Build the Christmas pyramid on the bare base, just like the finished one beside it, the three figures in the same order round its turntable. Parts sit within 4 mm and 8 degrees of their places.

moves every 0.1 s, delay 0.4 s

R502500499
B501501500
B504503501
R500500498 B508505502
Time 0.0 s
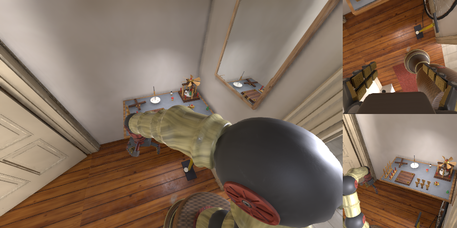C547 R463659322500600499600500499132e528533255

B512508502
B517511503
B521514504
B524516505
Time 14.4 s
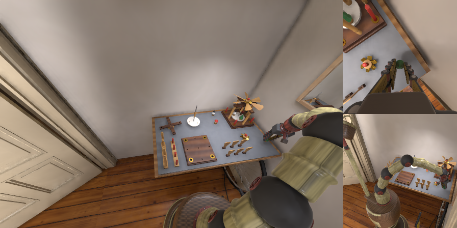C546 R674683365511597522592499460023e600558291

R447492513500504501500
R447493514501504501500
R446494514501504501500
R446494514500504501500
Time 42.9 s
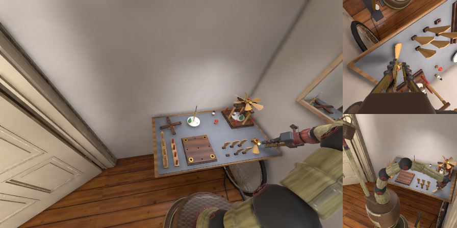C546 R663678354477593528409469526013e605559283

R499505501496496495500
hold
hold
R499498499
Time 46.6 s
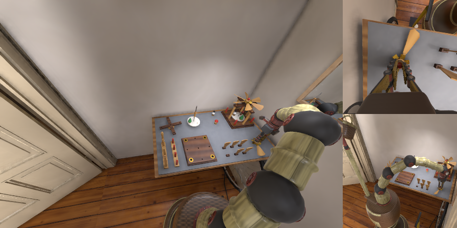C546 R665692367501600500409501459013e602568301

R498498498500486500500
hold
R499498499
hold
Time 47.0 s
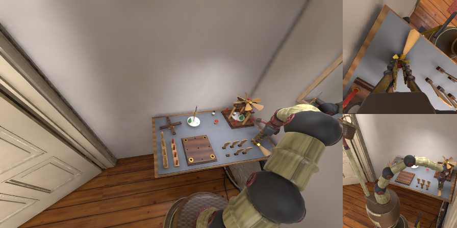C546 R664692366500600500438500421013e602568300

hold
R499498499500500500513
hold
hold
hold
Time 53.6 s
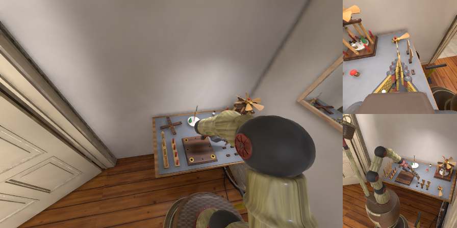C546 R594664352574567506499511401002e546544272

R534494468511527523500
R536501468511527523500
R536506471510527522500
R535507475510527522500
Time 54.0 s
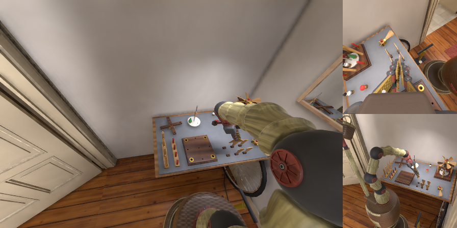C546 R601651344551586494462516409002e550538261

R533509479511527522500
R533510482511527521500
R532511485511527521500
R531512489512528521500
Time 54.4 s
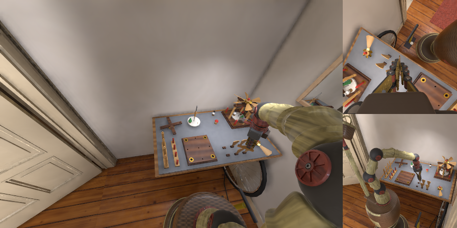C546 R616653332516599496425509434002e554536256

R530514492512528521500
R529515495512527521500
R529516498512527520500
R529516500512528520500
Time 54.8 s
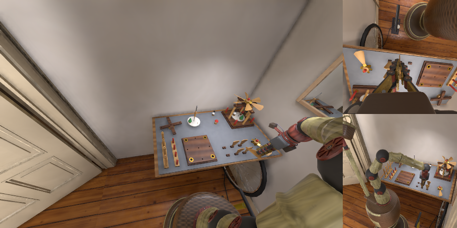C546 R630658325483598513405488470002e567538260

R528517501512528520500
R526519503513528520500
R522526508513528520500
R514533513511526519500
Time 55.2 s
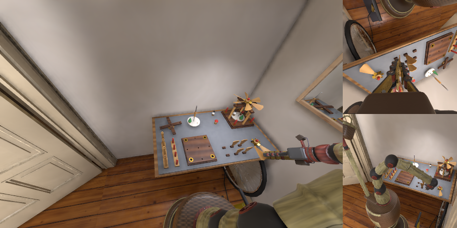C546 R644666324464582544411456509002e591547262

R503538517509520515500
R493537519507515511500
R489531517504511507500
R490524512502507504500
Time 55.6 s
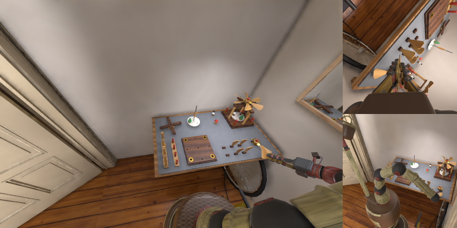C546 R654675327464563569433431528002e604556260

R493516506501503502500
R496510502
hold
R498499499500500500500
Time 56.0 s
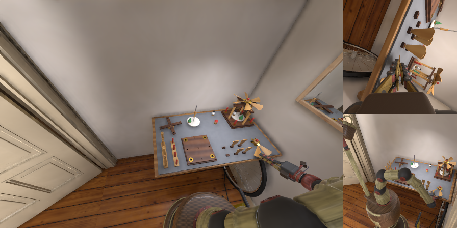C546 R652690334471551581451419533002e614568262

hold
R499498499
hold
hold
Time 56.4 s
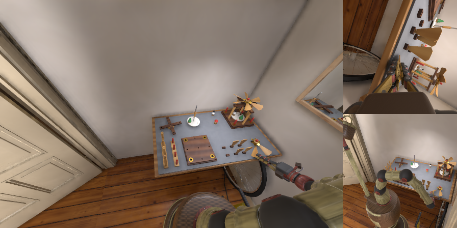C546 R652695336471550582453418534002e617571263

R498498500
R497498500
hold
hold
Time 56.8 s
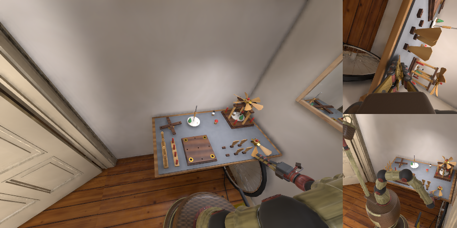C546 R652695336471550582453418534002e617571263

hold
R502499500500499500500
R504501502501498501500
R504501504
R503500505
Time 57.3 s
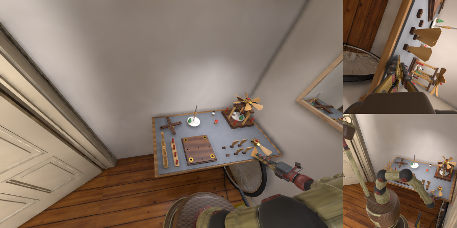C546 R651695336472550582453418534002e617571264

R502498505
R501498503
R501497502
R501497501
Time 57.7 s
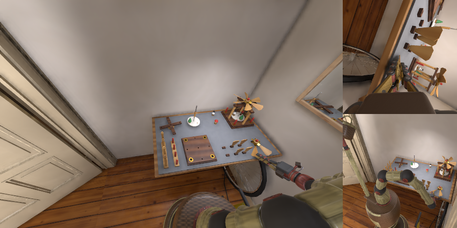C546 R653695337469549581453418532002e619573265

R500499501
R500501502
R501500503
R502497503
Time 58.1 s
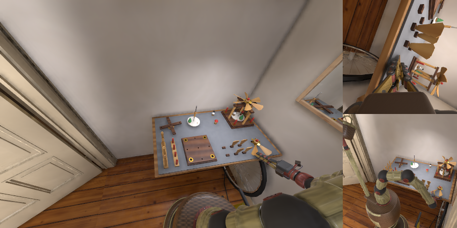C546 R654695339470549582453418532002e619574265

R502497503
R502498503
R501499503
R501498503
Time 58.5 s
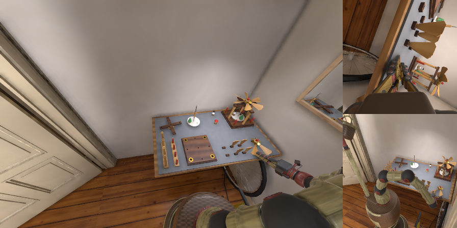C546 R654696340469549582453418532002e620574266

R501498502
R501498502
hold
hold
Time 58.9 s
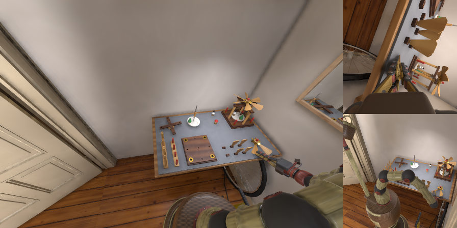C546 R656696342469549581453418532002e620575267

hold
hold
hold
R499498498
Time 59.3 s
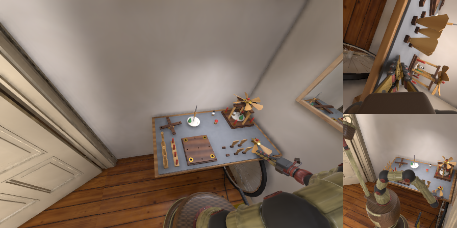C546 R656696343469549581453418532002e620575268

hold
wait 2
R499498499500500500510
R499498499500500500507
hold
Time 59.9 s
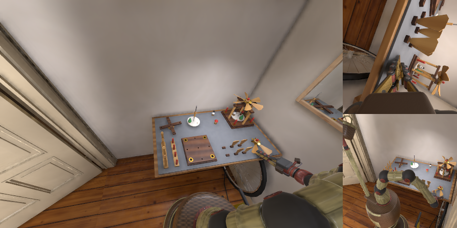C546 R656696343470549581453418532002e620575267

hold
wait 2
R500496496
R502492490
R504487485499499499500
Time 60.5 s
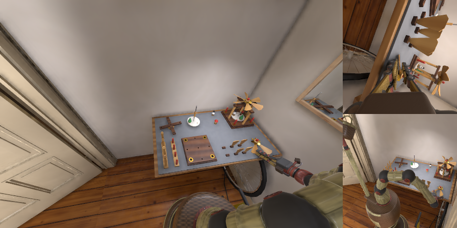C546 R656696343469549581453418532013e620575267

R504482485497497497500
R503474488493493493500
R502465492488488488500
R503464503483484483500
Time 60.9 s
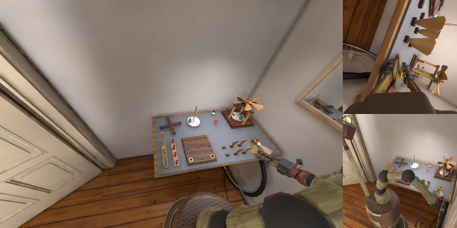C546 R657694340470550581453418533013e620574266

R504473520479480480500
R507485536477478478500
R509495546476478478500
R508499549477479478500
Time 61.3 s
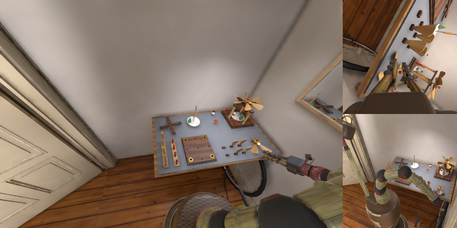C546 R659681337468567567435433536013e610561266

R507499548479480479500
R505500540482482482500
R504503529486485485500
R502506516490489488500
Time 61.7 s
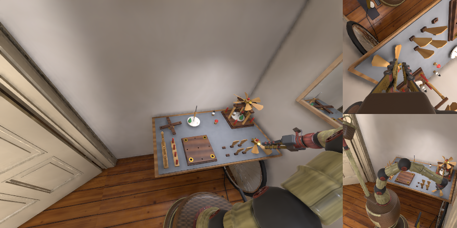C546 R662678351475591534411465529013e605558278

R500506506493493491500
R499505501496496495500
hold
hold
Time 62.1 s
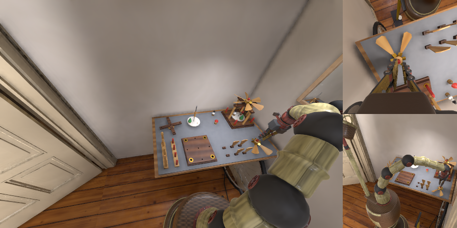C546 R665680366494600506401494510013e602563294

hold
hold
R498502499500500500517
R498506499
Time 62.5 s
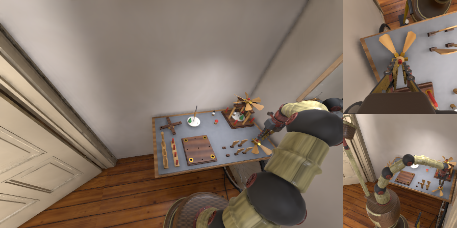C546 R665682367500600500400500506013e600565299

R499509499
R499509499
R499511499
R498512499
R499510499
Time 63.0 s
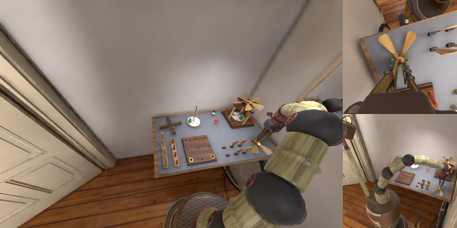C546 R665684367500600500400500506013e601566299

R499506499
R499502499
hold
hold
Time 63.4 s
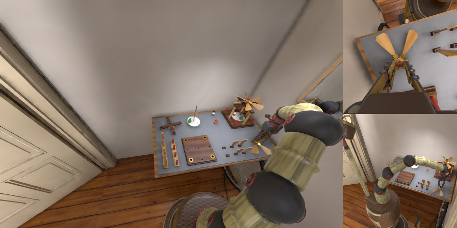C546 R665690367500600500400500506030e602568301

R499498499500500499470
hold
R499498499500500500500
hold
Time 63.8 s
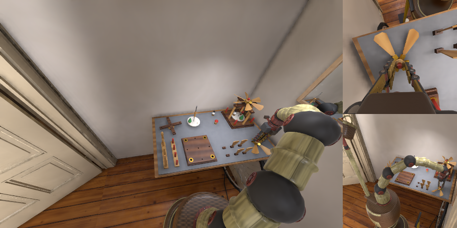C546 R665692367500600500400500506030e602569301

hold
hold
hold
hold
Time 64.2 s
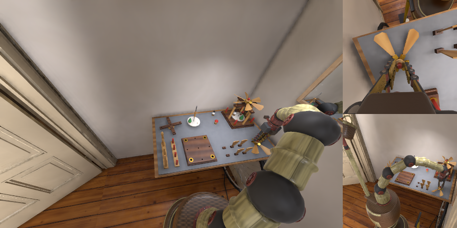C546 R665692367500600500400500506020e602569301

hold
hold
R499498499500499500500
R499498499500493500500
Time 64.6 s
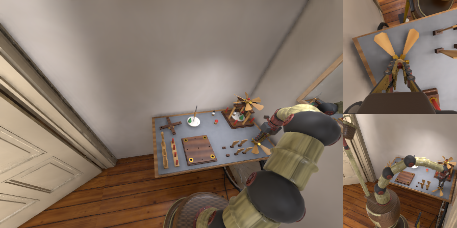C546 R665692367500600500400500506014e602569301

R499498498500486500500
R498498498500479500500
R498498498500474500500
R498498498500472499500
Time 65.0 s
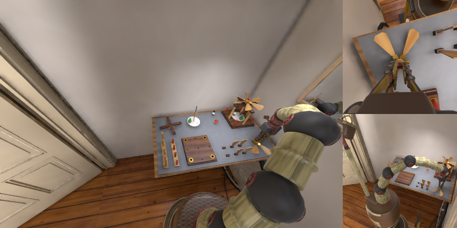C546 R665692367500600500400500504013e602569301

R498498498500472499500
R498498498500472500500
R498498498500472500500
R499498498500472500500
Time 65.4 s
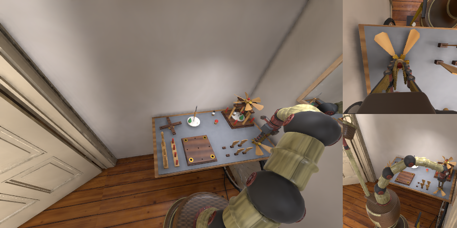C546 R665692367500600500404500471013e602568301

R498498498500473500500
R498498498500478500500
R499498499500485500500
R499498499500492500500
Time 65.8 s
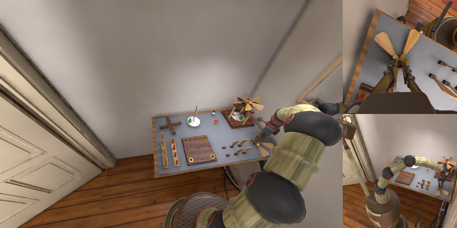C546 R664692366500600500425500434013e601568300

hold
hold
R499498499500500499513
hold
